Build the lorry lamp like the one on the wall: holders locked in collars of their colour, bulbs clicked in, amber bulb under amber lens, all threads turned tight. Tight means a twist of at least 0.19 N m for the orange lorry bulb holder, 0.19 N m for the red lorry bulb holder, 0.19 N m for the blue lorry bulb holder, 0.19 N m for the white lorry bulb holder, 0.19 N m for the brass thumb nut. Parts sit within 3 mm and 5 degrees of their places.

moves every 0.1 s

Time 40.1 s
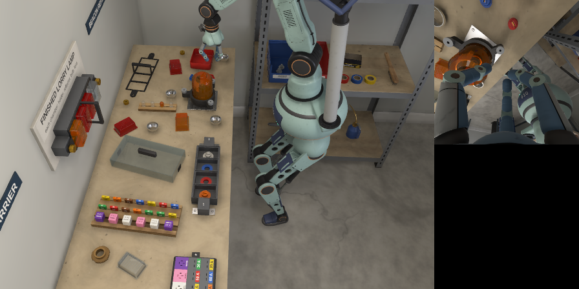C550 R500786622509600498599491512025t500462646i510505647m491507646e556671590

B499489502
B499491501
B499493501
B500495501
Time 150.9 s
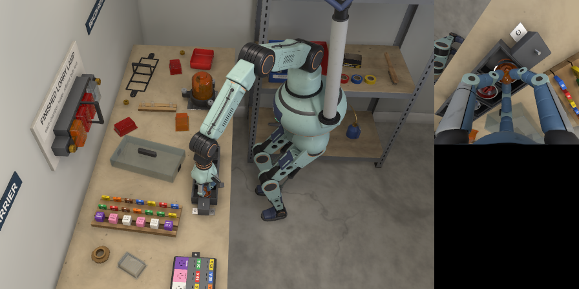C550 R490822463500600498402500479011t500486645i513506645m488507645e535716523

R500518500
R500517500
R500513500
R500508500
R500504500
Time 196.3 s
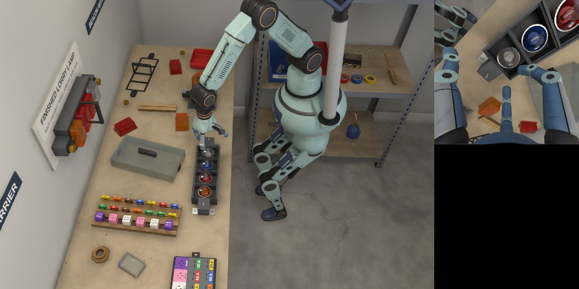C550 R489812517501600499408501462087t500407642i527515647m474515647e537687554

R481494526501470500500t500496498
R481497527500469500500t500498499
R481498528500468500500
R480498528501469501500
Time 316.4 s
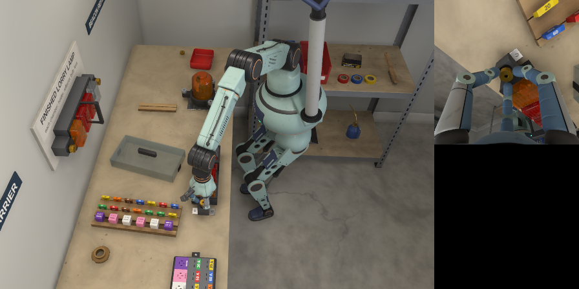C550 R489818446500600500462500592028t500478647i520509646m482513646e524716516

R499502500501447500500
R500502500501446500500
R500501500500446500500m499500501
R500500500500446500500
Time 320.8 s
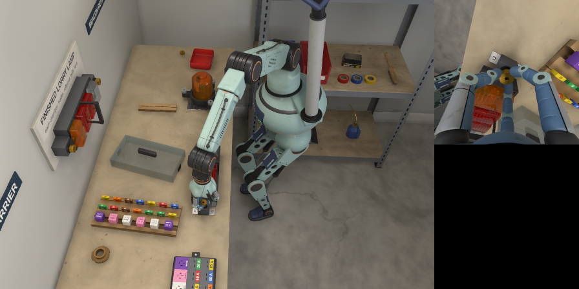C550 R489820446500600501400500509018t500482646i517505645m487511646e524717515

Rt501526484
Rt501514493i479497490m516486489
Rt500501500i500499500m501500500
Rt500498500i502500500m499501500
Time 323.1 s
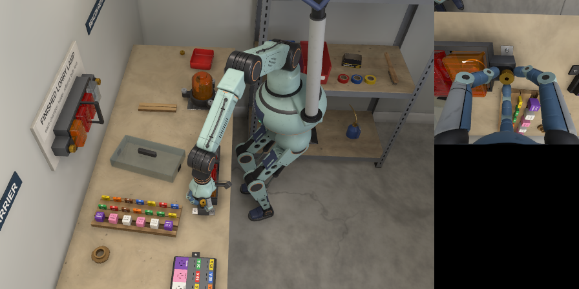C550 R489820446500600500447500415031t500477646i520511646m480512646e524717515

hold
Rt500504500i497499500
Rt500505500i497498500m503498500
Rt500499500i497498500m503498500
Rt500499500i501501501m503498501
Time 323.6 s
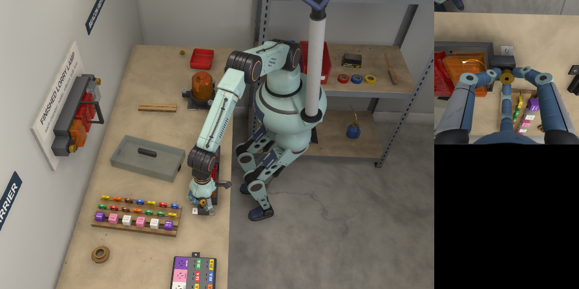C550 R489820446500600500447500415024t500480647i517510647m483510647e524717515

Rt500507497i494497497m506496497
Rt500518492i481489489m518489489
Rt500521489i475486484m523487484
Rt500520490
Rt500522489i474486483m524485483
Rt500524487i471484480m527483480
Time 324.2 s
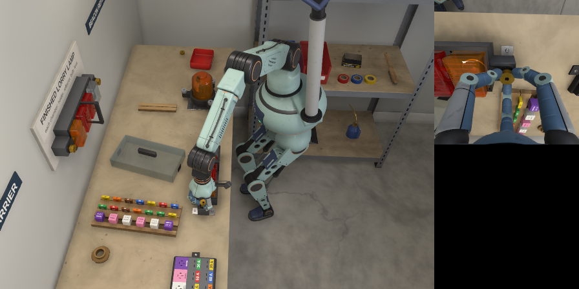C550 R489820446501600500447500415019t500483646i516509646m486509646e524717515

R500499500500506500500t500526484i469483476m529482476
R500499500500517500500
R500499499500525500500i468483476m528481477
R500499499500528500500i467485476
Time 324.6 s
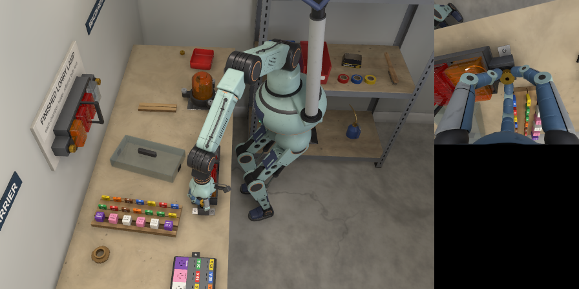C550 R489820446501600500427501432019t500483646i518505645m488513645e524717515

R500499499500523500500i466487476m525478478
R499499500500511501500i466490477m524475478
hold
Ri465492477m523473478
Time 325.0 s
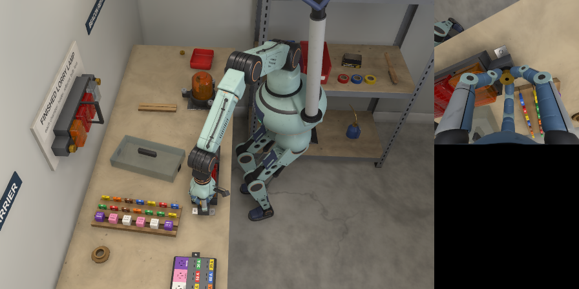C550 R489820446500600500417500444019t500483646i517506645m489513645e524717515

hold
R499499500500508500500
R499499500500520500500
R499499500499529500500i464492477m524474478
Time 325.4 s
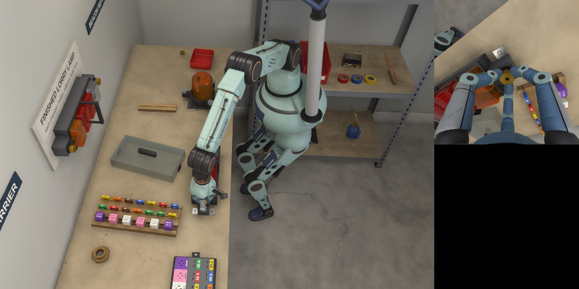C550 R489820446500600501411501455018t500483646i518505645m488512645e524717515

R499499499499533500500
R499499499500527500500t501526484i463496477m521471477
R499499501500514500500t501526484i464499478m520469477
Rt501526484i465501479m520467477
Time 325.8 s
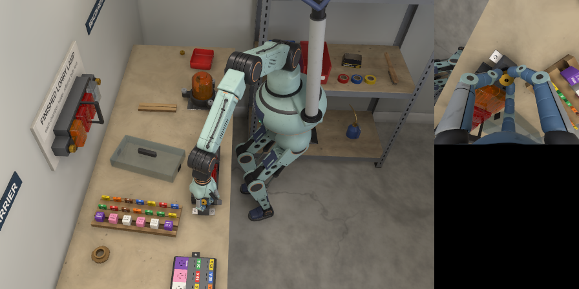C550 R489820446501600500401501488018t500484646i516501644m489515645e524717515

hold
Rt501526484i465503479m519465476
R498499502500507500500
R498499502500519500500t501526484i465505480m518464476
R499499502500521500500
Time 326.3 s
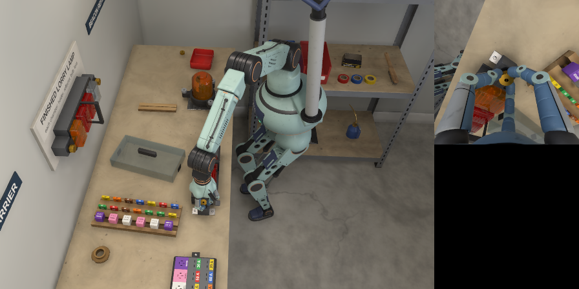C550 R489820446501600500400501500018t500483646i515501644m489515645e524717515

R499499502500512500500t501526484i465507480m517462475
Rt501526484m517461475
Rt502526483i465508481
Rt502526484i466508482
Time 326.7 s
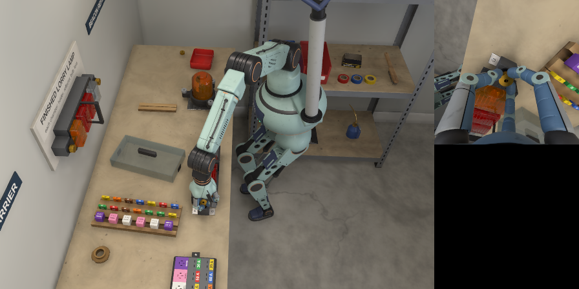C550 R489820445501600500400501510017t500484645i514502644m489516645e524717515

Rt501514493i482503492m512477489
Rt500499500i501500500m501500500
Rt500497500i503501500m499501500
R499499504t500496500i503503500m497501500
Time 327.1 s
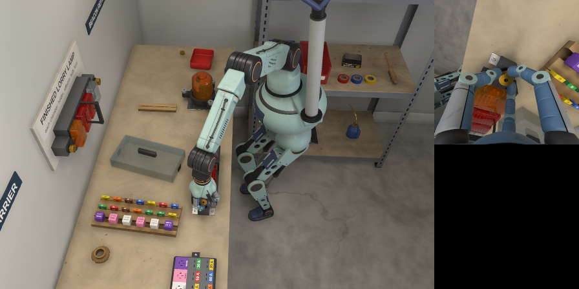C550 R489820446501600500401501510022t500481646i517501644m489518645e524717515

Rt500494500i505507501m492501501
Rt500494500i506508501m491498501
Ri504510502m493497501
Ri502506501m495499500
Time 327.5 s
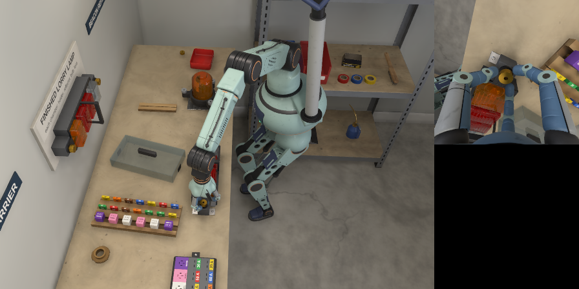C550 R489819446501600500401501511032t500475646i522508645m483517646e524717515

Rt500500501i500503501m494498501
R500499501m493498501
R500498501m492498501
R501497501m491497501
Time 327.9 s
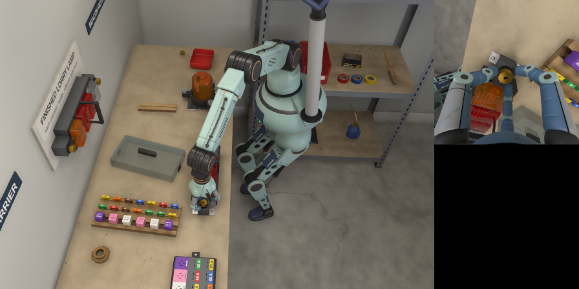C550 R489819446501600500401501510035t500474647i523512646m481514646e524717515

R501492501i499501500
R500484501m494498501
R496476507500499500500m499500501
R490470518500497500500m503501500
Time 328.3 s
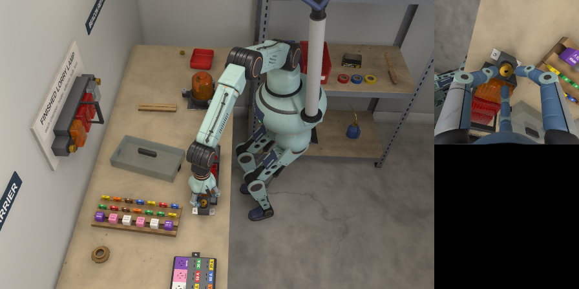C550 R488812447501600500400501510038t500474647i522513646m473512647e524713517

R486470532500494500500
R485474544500492500500m503501500
R487481550501492500500
R487485552501492500500
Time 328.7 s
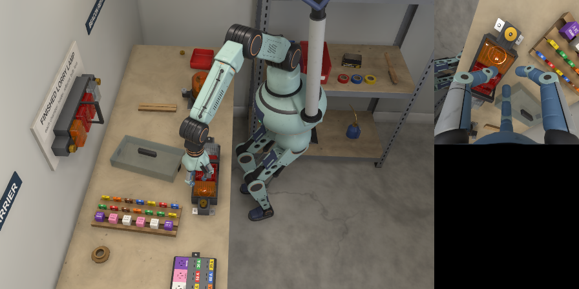C550 R483802462500600499400500501036t500474647i522513646m477513647e523698530

R488488552501492500500
R488489554501491500500
R489491554501491500500
R490492554501492500500
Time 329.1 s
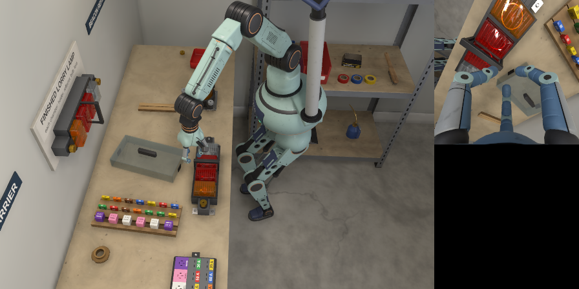C550 R477797488500600499401500487036t500474647i522513646m477513647e524686545

R490493554501492499500
R490494554501492499500
R490495555501492500500
R491495554501492500500
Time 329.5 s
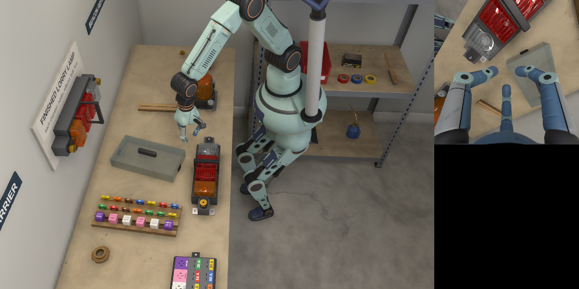C550 R473794511500600499403500475036t500474647i522513646m477513647e526679558

R491496555501492500500
R491497555501492500500
R491497555501491500500
R491497555501492500500
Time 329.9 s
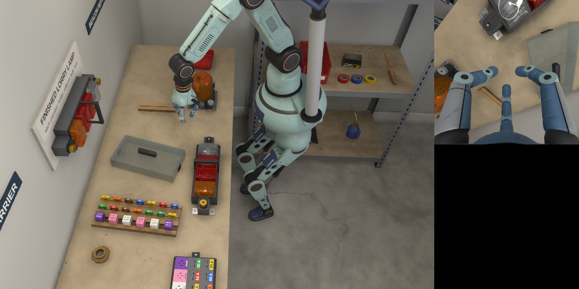C550 R469792535500600499407500463036t500474647i522513646m477513647e528674568

R492498555501492500500
R492499554501492500500
R492499554501492500500
R492499555501492500500
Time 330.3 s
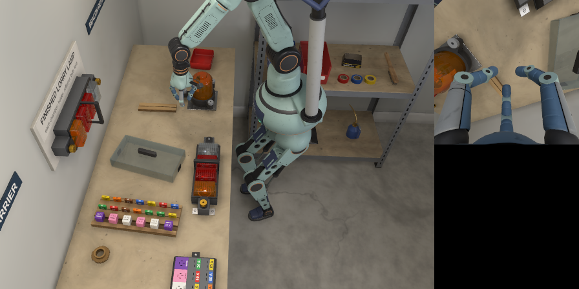C550 R466792559500600499412500452036t500474647i522513646m477513647e530672577

R492500556501491500500
R492500556501491500500
R492501555501492500500
R492501555501492500500
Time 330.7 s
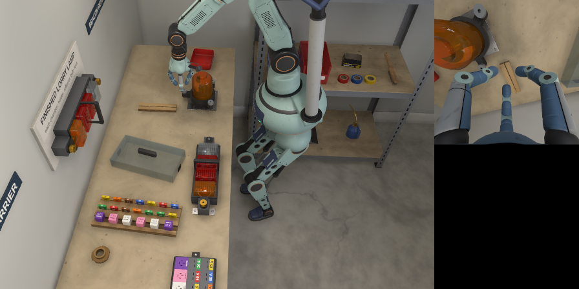C550 R463792583500600499419500441036t500474647i522513646m477513647e529672584

R492502556501492500500
R493502555501492500500
R493503554501492500500
R493503555501491500500
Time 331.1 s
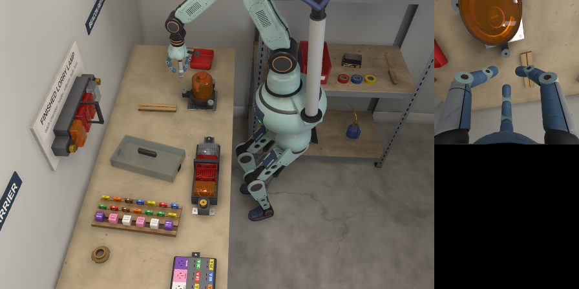C550 R460792607500600499427500432036t500474647i522513646m477513647e525674591

R493504555501491500500
R493505555501492500500
R494506554501492500500
R494506554501492500500
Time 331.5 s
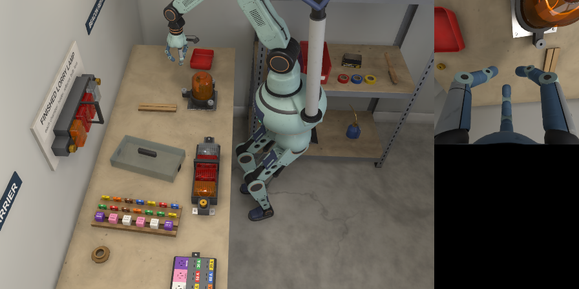C550 R457795631500600499436500423036t500474647i522513646m477513647e519679601

R494506554501492500500
R494508555501492500500
R495509555501492500500
R496510554501493500500
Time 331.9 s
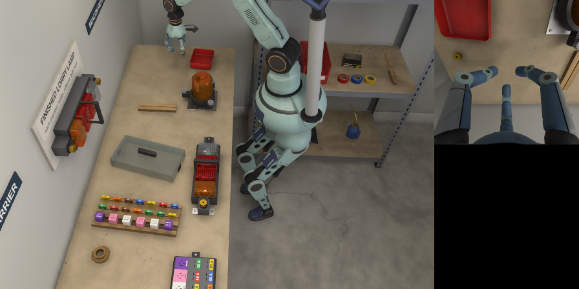C550 R454798655501600499446500416036t500474647i522513646m477513647e513687614

R496512554501495500500
R496514553
R497512541
R499506519
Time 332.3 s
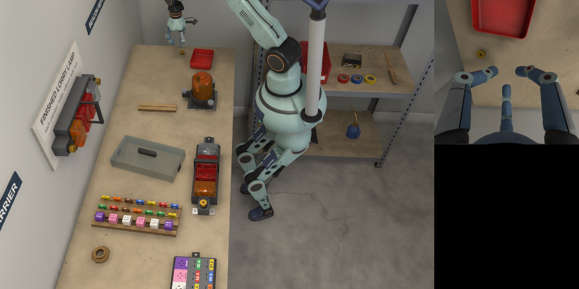C550 R453803675501600500450500413036t500474647i522513646m477513647e509697627

hold
hold
hold
hold
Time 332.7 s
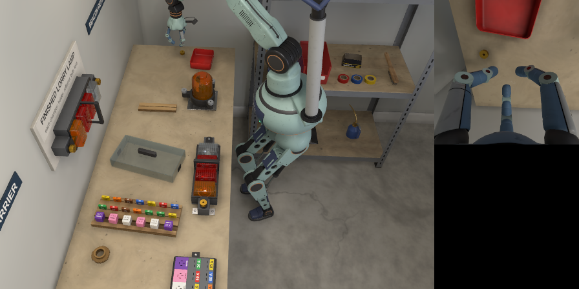C550 R453803677501600500450500413036t500474647i522513646m477513647e509698627

R499509521
R499520541
R502531545
R504534536
